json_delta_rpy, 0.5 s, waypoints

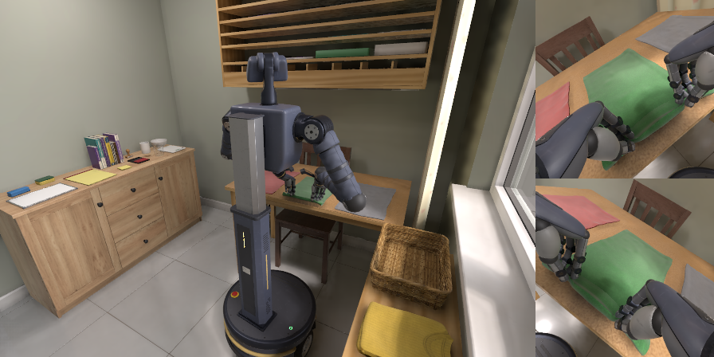R 348 -78 72, -13 19 -97, 96 28 -7, 0, tips 16 37 126, 22 52 126, 3 51 126, -13 48 121, -28 49 110. L 338 57 74, -9 -22 -97, -99 7 7, 1, tips 16 -37 126, 23 -52 126, 4 -52 126, -13 -47 122, -27 -49 109. Base. Camera -924 -710 788, 74 55 -39, 59 -81 -3

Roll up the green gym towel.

{"right": {"position": {"x": 5.8, "y": 1.1, "z": 13.6}, "rotation": {"roll": -0.6, "pitch": 4.4, "yaw": 0.0}, "thumb": {"thumb_x": 0.5, "thumb_y": 17.0, "thumb_z": -5.6}, "index": {"index_x": -1.3, "index_y": -8.5, "index_z": -2.6}, "middle": {"middle_x": 0.5, "middle_y": -3.8, "middle_z": -1.8}, "ring": {"ring_x": 0.0, "ring_y": -0.2, "ring_z": -0.1}, "little": {"little_x": 0.4, "little_y": 0.8, "little_z": 0.0}}, "left": {"position": {"x": 5.9, "y": 0.9, "z": 12.8}, "rotation": {"roll": -0.3, "pitch": 4.3, "yaw": 0.0}, "grip": 0.00, "thumb": {"thumb_x": 0.4, "thumb_y": -18.4, "thumb_z": -5.9}, "index": {"index_x": -2.1, "index_y": 11.2, "index_z": -4.3}, "middle": {"middle_x": 0.4, "middle_y": 5.3, "middle_z": -2.5}, "ring": {"ring_x": 0.0, "ring_y": 0.2, "ring_z": -0.1}, "little": {"little_x": 0.5, "little_y": -0.3, "little_z": -0.1}}}
